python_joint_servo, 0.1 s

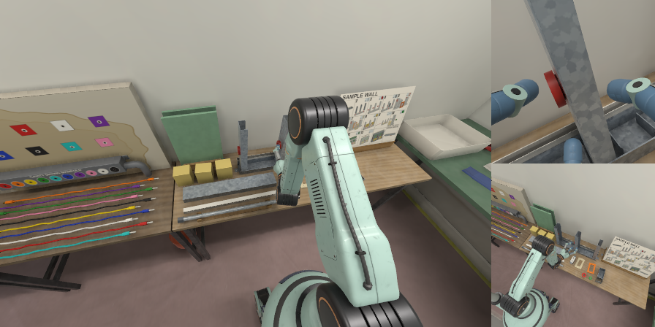R joints 4 53 127 14 -89 139, 571 -102 152, 95 -30 -10, -28 -62 -73, 67, tips 0 -42 147, 36 20 147, -36 20 147. Torso joints 311. Base. Head -12 50. Camera 44 194 759, 63 -13 -77, -21 -98 0
arm.servo_j([0.071, 0.926, 2.213, 0.239, -1.555, 2.425])
arm.gripper.move(0.067)
arm.move_thumb(0.000, -0.042, 0.147)
arm.move_index(0.036, 0.020, 0.147)
arm.move_middle(-0.036, 0.020, 0.147)
torso.move(0.311)
base.move(0.000, 0.000, 0.000)
head.move(-0.208, 0.874)

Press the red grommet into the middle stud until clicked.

arm.servo_j([0.138, 0.993, 2.150, 0.103, -1.653, 2.618])
arm.move_middle(-0.036, 0.021, 0.147)
